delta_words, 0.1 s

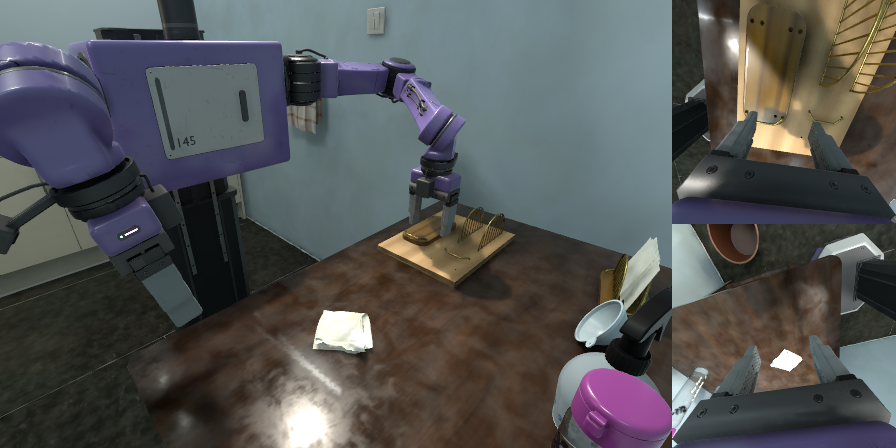R -186 239 309, 20 97 14, -60 0 80, 69. L 207 350 688, 0 100 1, 68 0 -74, 72. Base. Camera 419, -1 45 89, 100 1 0

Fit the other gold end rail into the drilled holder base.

R right 1 near 1 tipaway 0 L right 43 up 1 near 35 tipaway 0 B500500500
